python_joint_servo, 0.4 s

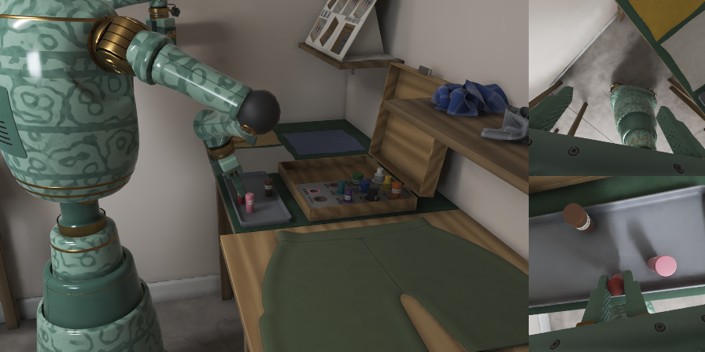R joints 53 59 -94 128 57 -96 140, 338 -271 45, 30 -17 -94, -50 -87 0, 18. L joints 100 48 -82 95 139 -127 92, 492 269 339, 0 0 -100, 0 -100 0, 110. Torso joints 384. Base. Camera -556 -1243 630, 66 65 -38, 70 -72 -1
right.servo_j([0.929, 1.027, -1.638, 2.234, 0.986, -1.683, 2.440])
right.gripper.move(0.018)
left.servo_j([1.749, 0.845, -1.434, 1.654, 2.434, -2.211, 1.606])
left.gripper.move(0.110)
torso.move(0.384)
base.move(0.000, 0.000, 0.000)

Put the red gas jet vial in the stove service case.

right.servo_j([0.966, 1.055, -1.611, 2.297, 1.067, -1.746, 2.454])
right.gripper.move(0.016)
